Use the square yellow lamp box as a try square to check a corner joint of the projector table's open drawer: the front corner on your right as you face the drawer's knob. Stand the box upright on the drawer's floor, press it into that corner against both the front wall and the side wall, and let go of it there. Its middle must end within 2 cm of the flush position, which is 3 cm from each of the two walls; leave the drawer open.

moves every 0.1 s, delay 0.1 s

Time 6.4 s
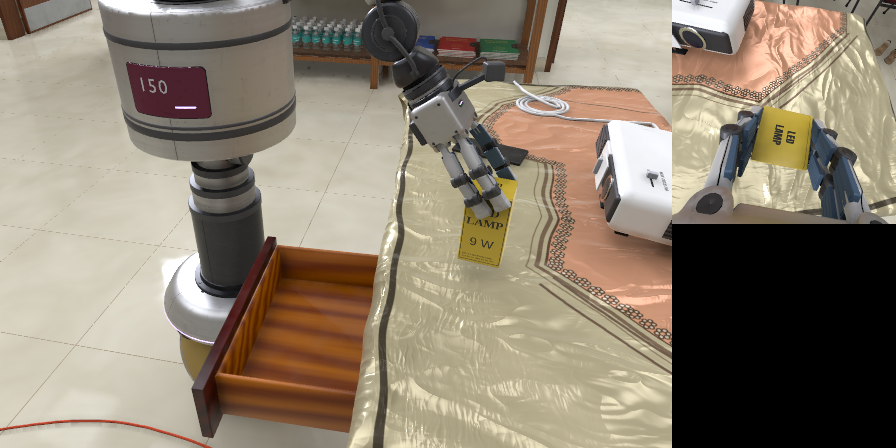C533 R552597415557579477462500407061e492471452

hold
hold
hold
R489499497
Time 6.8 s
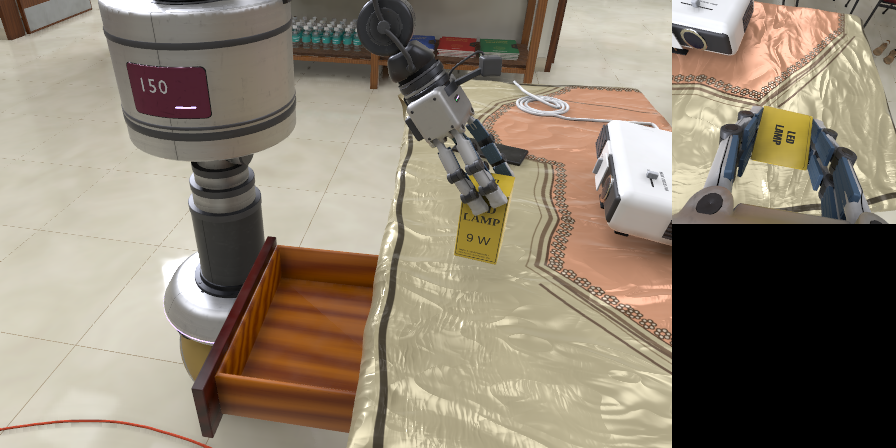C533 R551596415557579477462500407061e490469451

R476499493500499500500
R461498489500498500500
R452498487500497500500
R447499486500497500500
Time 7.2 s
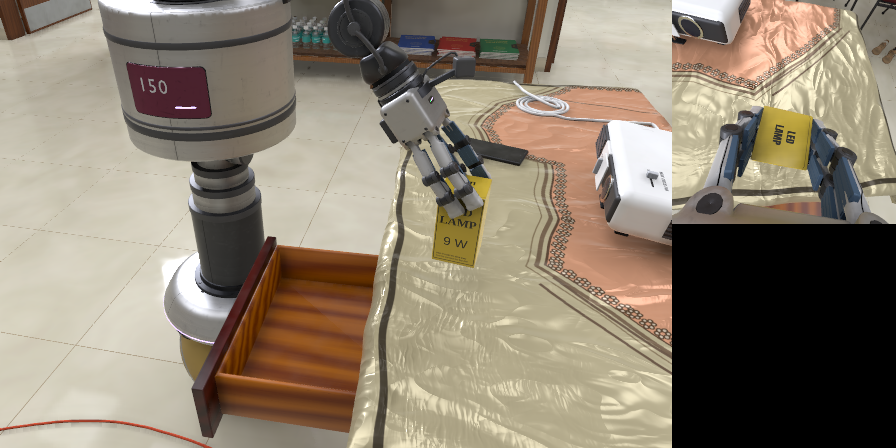C533 R539595412558579478464500407061e485468448

R445499485500496500500
R446500485500496500500
R445501485500496500500
R445502485501495500500
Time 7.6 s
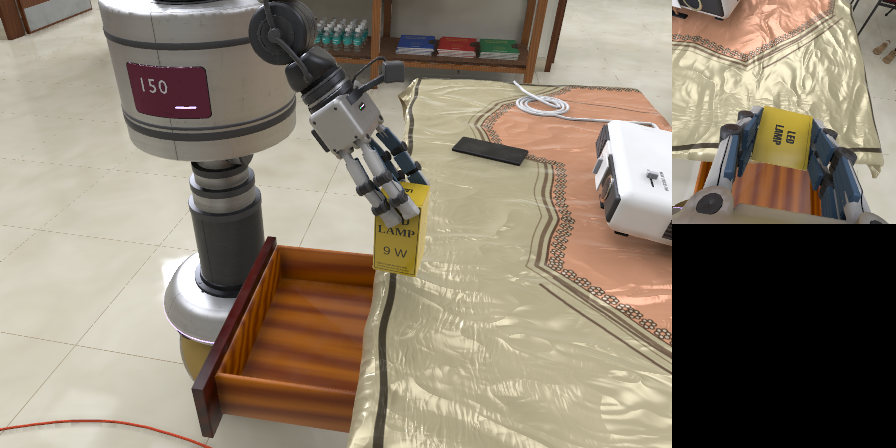C533 R517595405559578481470500405061e470465438

R445503485500495500500
R446505485500496500500
R446508486500496501500
R448513485500496501500
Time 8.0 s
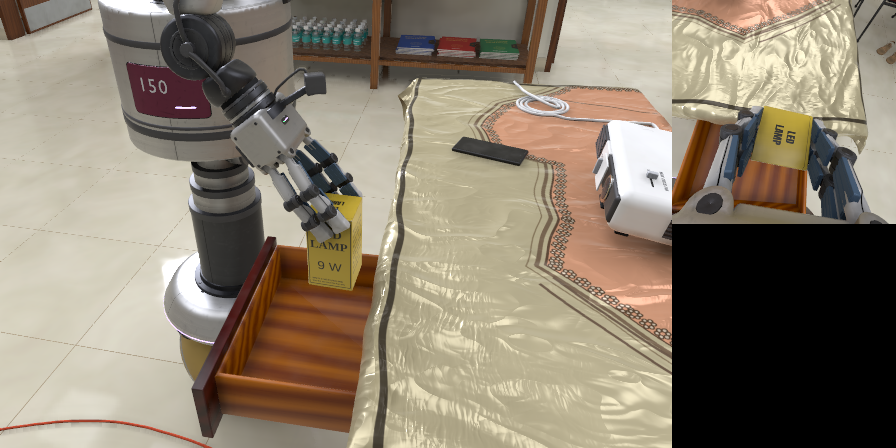C533 R494596399561578485476501403061e452466430

R451519486500497500500
R458530488500497500500
R467540491
R478550493500499501500
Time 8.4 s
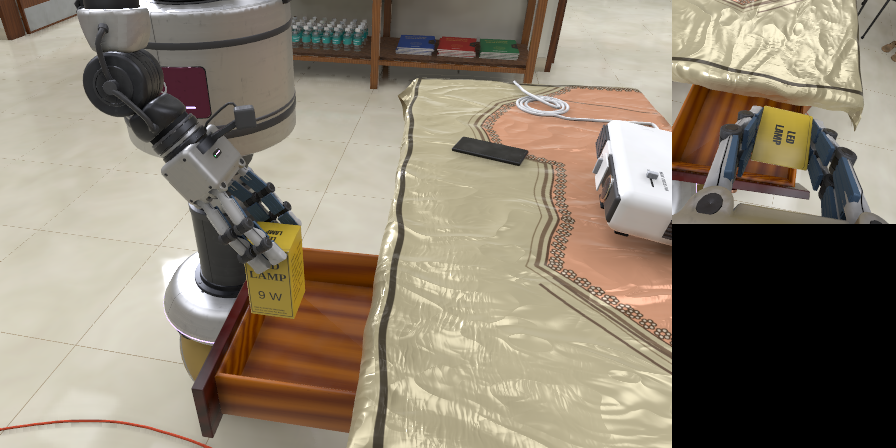C533 R475606394562578489481501402061e436474423

R487553495
R493550497
R496544498
R497538498
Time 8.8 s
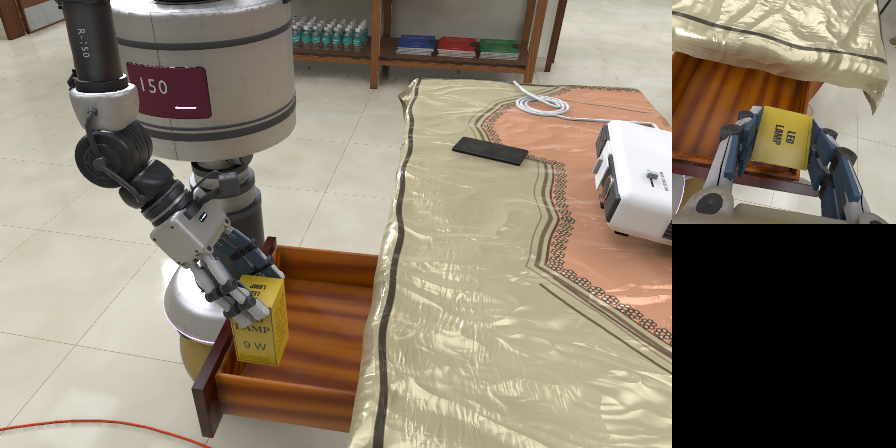C533 R470627392561578490482501402061e430495417

R498534498
R498528498
R498522499
R499513499
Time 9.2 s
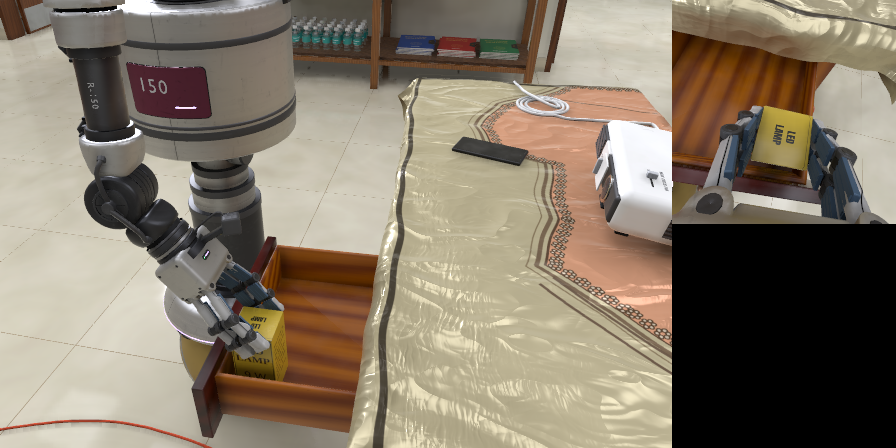C533 R469641391561578489482501402061e430509416

hold
hold
hold
hold
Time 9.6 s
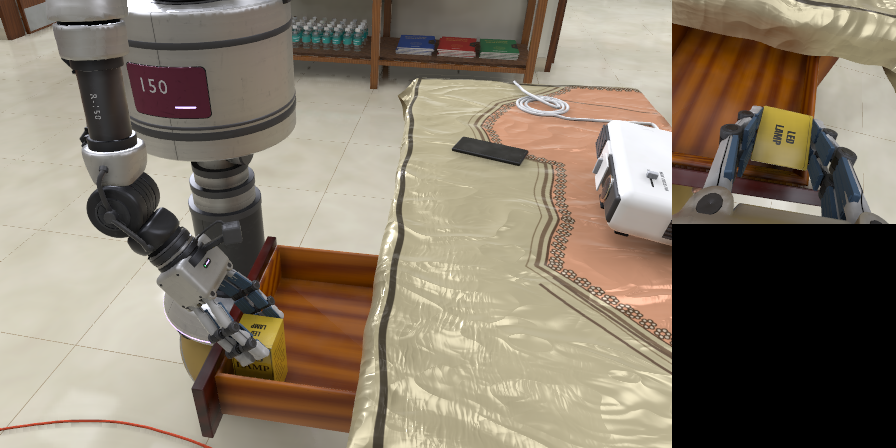C533 R469643391561579489481501402061e430512416

R498502499500499500500
R495505496
R492507494500499501500
R491507494
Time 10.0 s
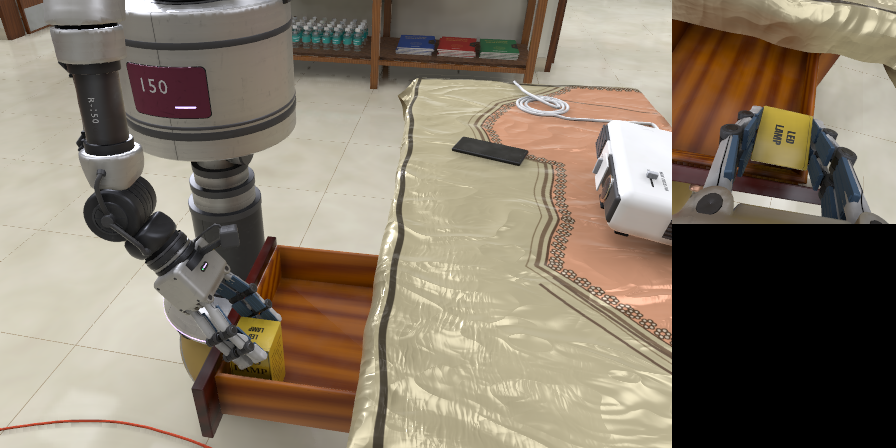C533 R467644390561579490482501402061e429513416

R492505495
R494502496
R496501497
hold
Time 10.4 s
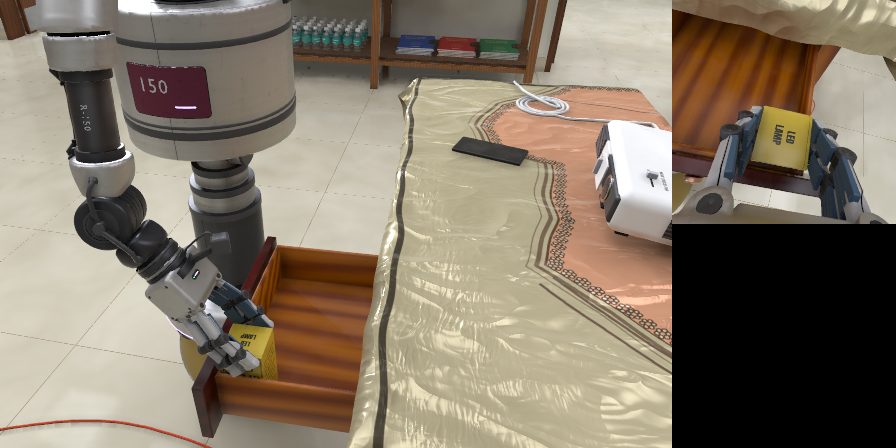C533 R465646388561579490483501401061e427516417

hold
hold
R497501497500500500500
hold
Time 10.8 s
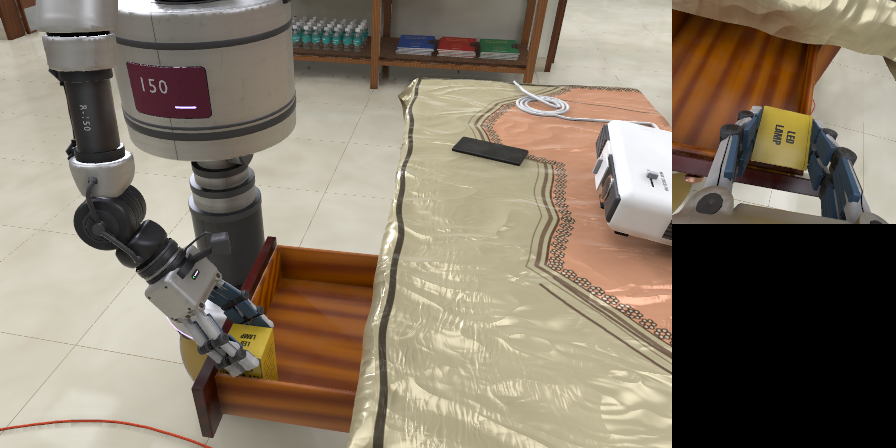C533 R465646388561579491483501401061e427516417

hold
hold
R500500500500500500500
hold
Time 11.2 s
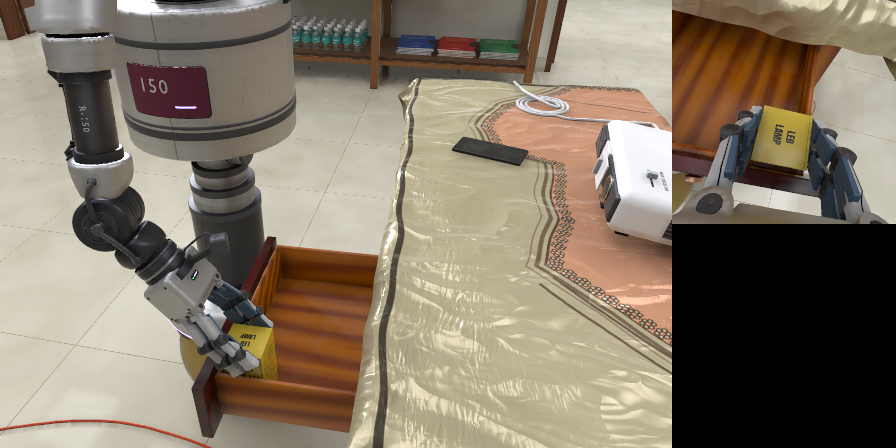C533 R465646388561578491484501401061e426516417

hold
hold
R500500500500500500511
hold
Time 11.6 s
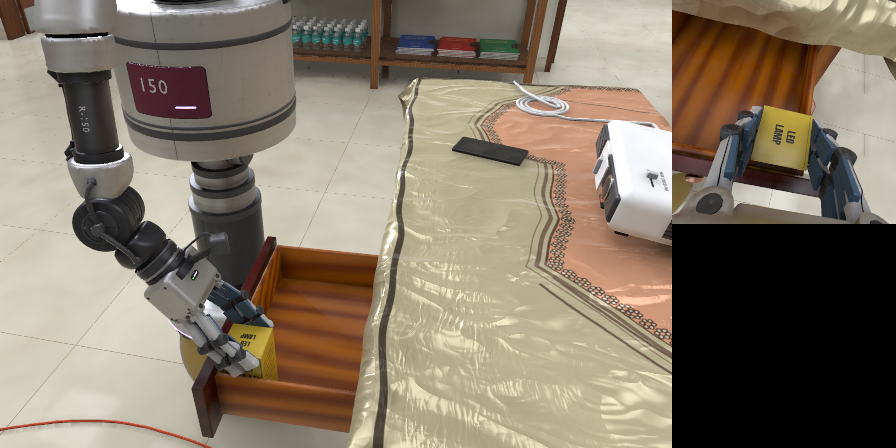C533 R465646388562578491484501401061e426516417

hold
R500500500
R498497500500500500528
R494487499499501501500
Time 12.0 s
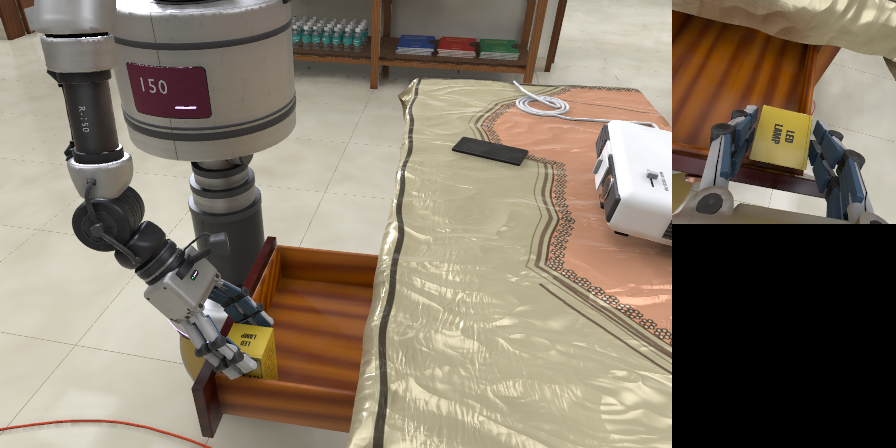C533 R465646388561578491484501401073e426516417

R489475499
R486462500500500500500
R484454502
R484451503
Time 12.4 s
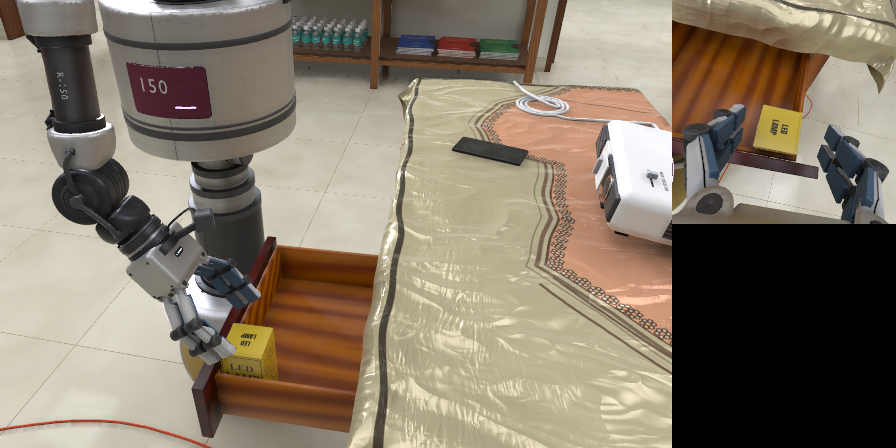C533 R460634388561579490483500401100e424506417

R485455503
R488463503
R492474502
R496488501
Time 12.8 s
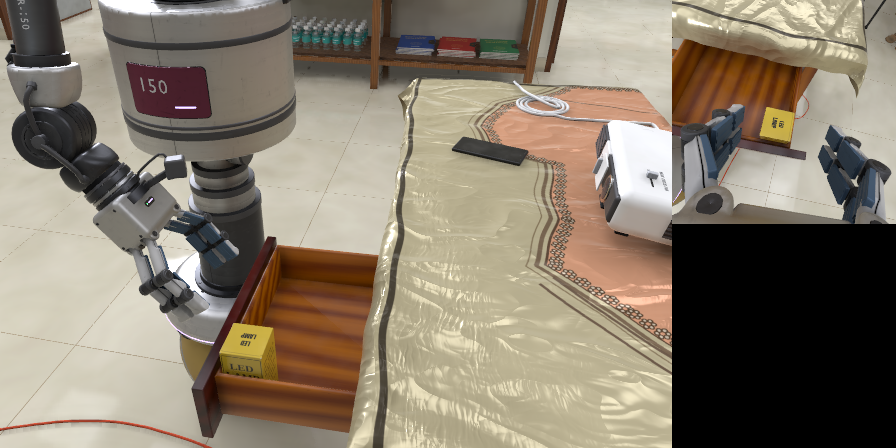C533 R454616389561579490483500401100e419489419

R499497500
hold
hold
hold
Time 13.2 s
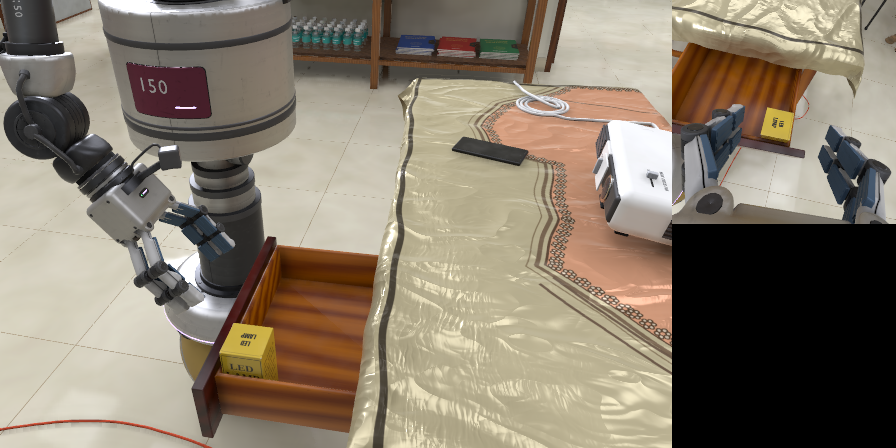C533 R454615389561579490483501401100e418486420

hold
hold
hold
hold
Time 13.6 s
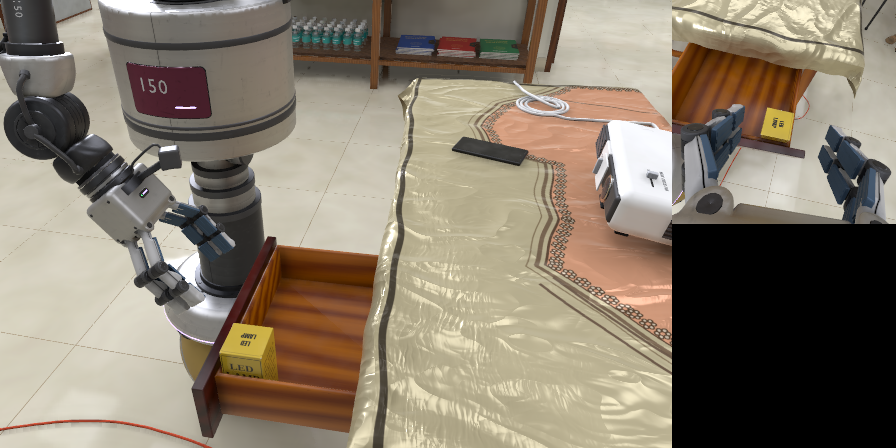C533 R454615389561579490483501401100e418486420

hold
hold
hold
hold
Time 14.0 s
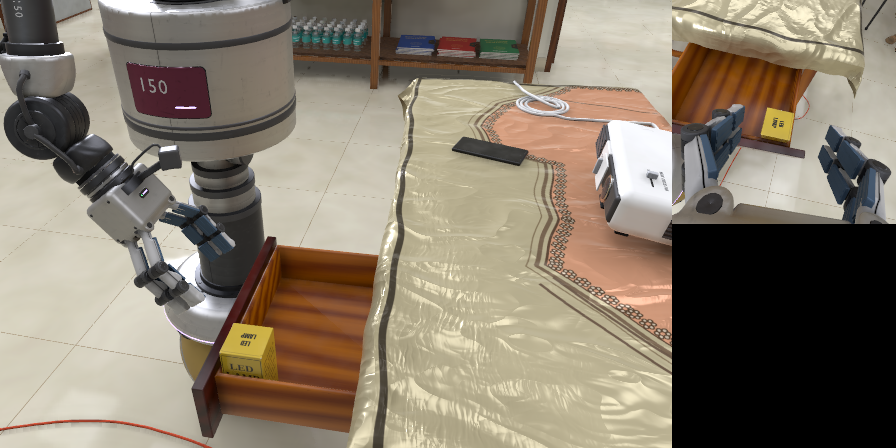C533 R454615389561579490483501401100e418486420

hold
hold
hold
hold
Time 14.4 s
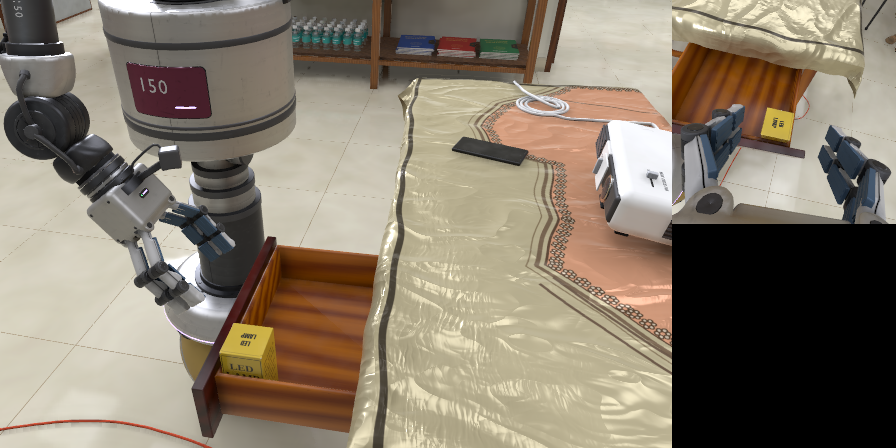C533 R454615390561579490483501401100e418486420

done
